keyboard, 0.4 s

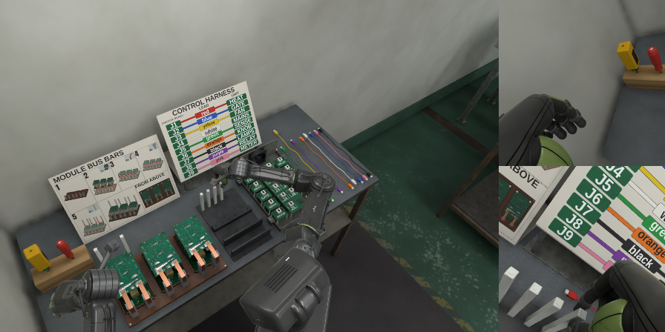R -57 1218 887, -1 100 -1, -57 0 82, 0, tips 15 36 124, 16 57 126, 7 44 65, -10 41 57, -22 41 52. L -376 958 313, 0 100 0, 99 0 -13, 65, tips 15 -6 124, 21 -87 125, 4 -87 125, -13 -87 122, -28 -90 109. Base. Camera 1339, 4 78 63, 100 -5 0

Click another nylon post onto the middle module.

R> d1 r41 s10 ring 0 2 0
